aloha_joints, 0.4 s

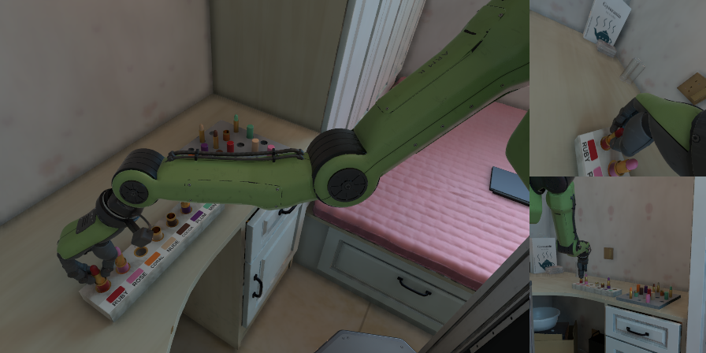R joints 36 -12 53 -53 -16, 662 -8 74, 1 1 -100, 94 34 1, 5, tips 14 36 124, 24 57 125, 6 56 125, -10 43 56. Torso joints 767. Camera 370 276 601, 5 -74 -67, -99 -12 6
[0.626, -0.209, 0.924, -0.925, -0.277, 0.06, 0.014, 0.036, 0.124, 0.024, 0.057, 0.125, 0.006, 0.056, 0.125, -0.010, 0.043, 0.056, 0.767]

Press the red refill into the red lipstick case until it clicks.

[0.632, -0.205, 0.866, -0.885, -0.275, 0.00, 0.017, 0.059, 0.114, 0.021, 0.047, 0.121, 0.006, 0.047, 0.120, -0.010, 0.044, 0.056, 0.766]
